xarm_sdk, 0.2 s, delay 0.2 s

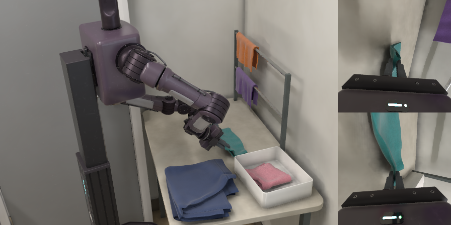R 481 -141 58, 72 -20 -66, 64 -18 75, 5. L 533 52 58, 72 -20 -66, 64 -18 75, 10. Base. Camera -344 -1450 1081, 34 81 -47, 91 -42 -7
right.set_servo_cartesian([480.8, -140.9, 58.4, 131.4, -0.3, 74.6])
right.set_gripper_position(42)
left.set_servo_cartesian([533.2, 51.8, 58.3, 131.4, 0.1, 74.5])
left.set_gripper_position(75)
base.move(0.0, 0.0, 0.0)

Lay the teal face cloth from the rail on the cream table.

right.set_servo_cartesian([462.2, -136.1, 42.8, 132.2, -0.2, 74.6])
right.set_gripper_position(46)
left.set_servo_cartesian([515.0, 57.1, 41.7, 132.2, 0.2, 74.5])
left.set_gripper_position(66)
base.move(-0.2, 0.0, 0.0)
